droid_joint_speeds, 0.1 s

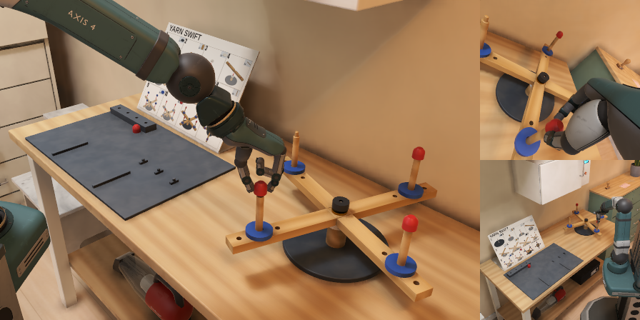R joints 80 7 117 18 2, 162 -497 195, 2 0 -100, 14 -99 1, 9, tips 16 30 124, 15 64 125, 6 45 64. Torso joints 474. Base. Camera -559 -531 655, 87 9 -49, 11 -99 1

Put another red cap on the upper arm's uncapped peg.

[0.00, 0.04, 0.02, -0.06, 0.00, 1.00, 0.000, 0.000, 0.000, 0.000, 0.000, 0.000, 0.000, 0.000, 0.000, 0.000, 0.000, 0.000, 0.00]
